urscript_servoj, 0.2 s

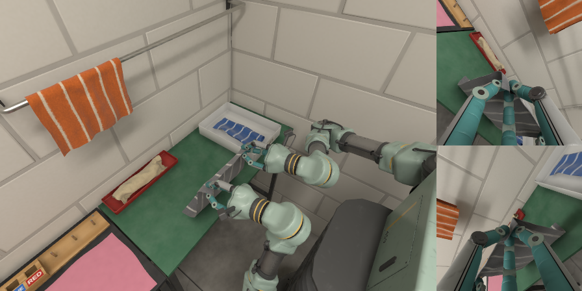R joints 63 28 -73 142 55 -147 -47, 522 -106 1061, 97 0 -25, -25 0 -97, 0, tips 0 -8 148, 5 5 149, -6 4 148. L joints 34 4 -41 140 23 -129 -105, 522 76 1060, 97 0 -25, 25 0 97, 1, tips 0 6 148, 7 -6 148, -8 -6 148. Torso joints 350. Base. Camera 260 355 1625, 44 -54 -72, -79 -61 -3
servoj([1.1082, 0.4916, -1.2763, 2.4812, 0.9562, -2.5572, -0.8240]) # right
rq_move(255) # right
set_thumb([0.000, -0.008, 0.148]) # right
set_index([0.005, 0.005, 0.149]) # right
set_middle([-0.006, 0.004, 0.148]) # right
servoj([0.5945, 0.0689, -0.7071, 2.4350, 0.3983, -2.2465, -1.8301]) # left
rq_move(254) # left
set_thumb([0.000, 0.006, 0.148]) # left
set_index([0.007, -0.006, 0.148]) # left
set_middle([-0.008, -0.006, 0.148]) # left
set_torso([0.350])
set_base([0.000, 0.000, 0.0000])

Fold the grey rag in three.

servoj([1.1088, 0.4830, -1.2482, 2.4834, 0.9983, -2.5855, -0.8228]) # right
rq_move(216) # right
set_thumb([0.000, 0.013, 0.135]) # right
set_index([-0.020, -0.012, 0.129]) # right
set_middle([0.018, -0.011, 0.130]) # right
servoj([0.6025, 0.0454, -0.6859, 2.4363, 0.4190, -2.2768, -1.8378]) # left
rq_move(219) # left
set_thumb([0.000, -0.016, 0.136]) # left
set_index([-0.017, 0.010, 0.130]) # left
set_middle([0.016, 0.010, 0.131]) # left
set_base([0.000, 0.000, 0.0004])
